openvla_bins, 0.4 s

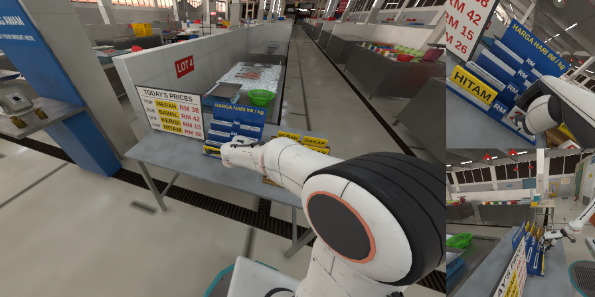R 81 38 834, 10 51 85, 30 -83 47, 4, tips 21 55 176, 33 80 178, 9 79 178, -14 61 79, -31 59 72. Base. Head 20 42. Camera 637, 0 -75 -67

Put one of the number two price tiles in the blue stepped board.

128 128 128 128 128 128 17 128 121 129 128 132 129 128 134 129 128 127 128 128 128 128 128 128 128 128 128
